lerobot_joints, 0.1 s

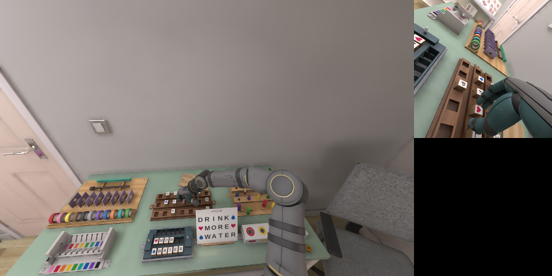R joints 33 51 64 108 -41 23 -19, 464 224 73, -1 -1 -100, 43 90 -1, 27, tips 13 20 104, 18 58 105, 4 59 105. Torso joints 510. Base. Camera 29 151 724, 84 -8 -53, -9 -100 0
{"j1.pos": 32.8, "j2.pos": 50.5, "j3.pos": 64.3, "j4.pos": 108.3, "j5.pos": -41.0, "j6.pos": 23.5, "j7.pos": -18.8, "grip.pos": 33, "thumb_x.pos": 12.7, "thumb_y.pos": 19.6, "thumb_z.pos": 104.5, "index_x.pos": 18.3, "index_y.pos": 58.3, "index_z.pos": 105.5, "middle_x.pos": 4.0, "middle_y.pos": 59.1, "middle_z.pos": 105.1, "t1.pos": 510.2, "forward.pos": 0.0, "left.pos": 0.0, "turn_left.pos": 0.0}

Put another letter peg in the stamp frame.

{"j1.pos": 10.7, "j2.pos": 33.9, "j3.pos": 36.6, "j4.pos": 108.1, "j5.pos": -39.1, "j6.pos": 10.7, "j7.pos": 14.8, "grip.pos": 33, "thumb_x.pos": 12.5, "thumb_y.pos": 19.3, "thumb_z.pos": 104.5, "index_x.pos": 18.3, "index_y.pos": 58.4, "index_z.pos": 105.4, "middle_x.pos": 4.0, "middle_y.pos": 59.4, "middle_z.pos": 105.1, "t1.pos": 510.2, "forward.pos": 0.0, "left.pos": -0.1, "turn_left.pos": 0.0}
